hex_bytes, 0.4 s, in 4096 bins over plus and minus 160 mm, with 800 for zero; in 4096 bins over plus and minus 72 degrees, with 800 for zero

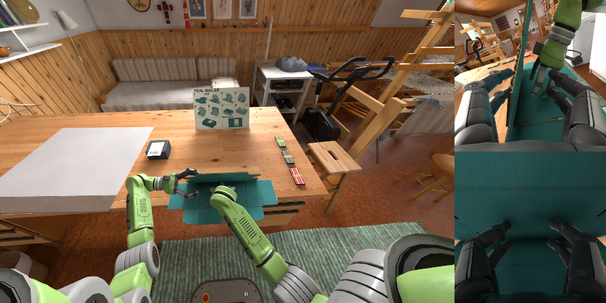R -24 690 399, -5 81 58, -100 -1 -7, 61, tips 18 -38 147, 18 39 147, -18 39 147, -18 -39 147. L -135 592 388, 98 14 10, 5 32 -94, 58, tips 18 37 147, 18 -37 146, -18 -37 146, -18 37 147. Base. Head -4 45. Camera 1573, 0 71 71, 100 0 0

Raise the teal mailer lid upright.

7FF8008018008008007B48008008008008008008008008008008008006835A781E7EA7BA699897800800800800800800800800800800800800800800800800800
